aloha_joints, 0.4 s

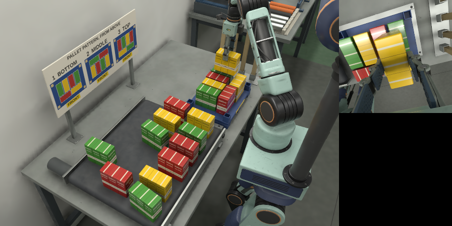R joints 44 43 -25 78 19 63 -64, 329 -502 203, 0 0 -100, -13 -99 0, 51. Torso joints 424. Base. Camera 56 843 1065, 29 -66 -69, -91 -41 0
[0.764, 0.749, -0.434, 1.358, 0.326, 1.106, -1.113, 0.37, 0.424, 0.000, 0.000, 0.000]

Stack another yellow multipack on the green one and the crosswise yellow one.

[0.827, 0.730, -0.437, 1.394, 0.315, 1.086, -1.192, 0.27, 0.424, 0.000, 0.000, 0.000]
